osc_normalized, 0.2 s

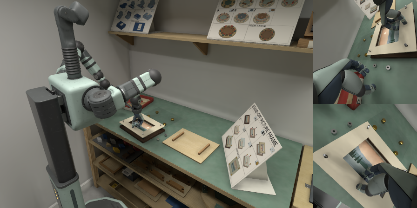R 380 1 913, -53 5 -85, 84 -4 -53, 11, tips 13 29 105, 20 53 106, 5 52 106, -8 34 54. L 434 235 969, 0 1 -100, -83 56 0, 32, tips 13 -17 104, 20 -62 105, 6 -61 105, -8 -33 56. Base. Camera -276 -909 1617, 62 65 -43, 72 -69 -1

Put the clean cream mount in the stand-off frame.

[0.000, 0.000, -0.024, 0.000, 0.000, 0.000, 0.72, 0.000, 0.000, 0.000, 0.001, 0.008, 0.001, 0.000, 0.000, 0.000, 0.000, 0.000, 0.000, 0.000, 0.000, 0.000, 0.000, 0.000, 0.000, 0.21, 0.000, 0.000, 0.000, 0.000, 0.000, 0.000, 0.000, 0.000, 0.000, 0.000, 0.000, 0.000, 0.000, 0.000, 0.000]
